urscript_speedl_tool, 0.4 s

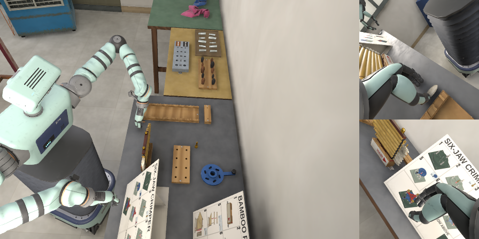R -233 940 323, 0 100 1, 99 0 17, 21, tips 13 23 104, 17 57 106, 3 56 105. L -168 1047 801, 3 98 18, 17 -18 97, 28, tips 12 -19 105, 18 -59 105, 3 -58 105. Base. Camera 1063, 4 78 62, 100 -5 0

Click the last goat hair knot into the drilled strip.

speedl(in_tool([0.000, 0.000, 0.000, 0.00, 0.00, 0.00]), a=5) # right
rq_move(188) # right
set_thumb([0.000, 0.000, 0.000]) # right
set_index([0.000, 0.000, 0.000]) # right
set_middle([0.000, 0.000, 0.000]) # right
speedl(in_tool([-0.002, 0.005, -0.011, 0.01, 0.01, -0.13]), a=5) # left
rq_move(176) # left
set_thumb([0.002, -0.002, 0.000]) # left
set_index([0.000, 0.000, 0.000]) # left
set_middle([0.000, 0.000, 0.000]) # left
set_base([0.000, 0.000, 0.000])
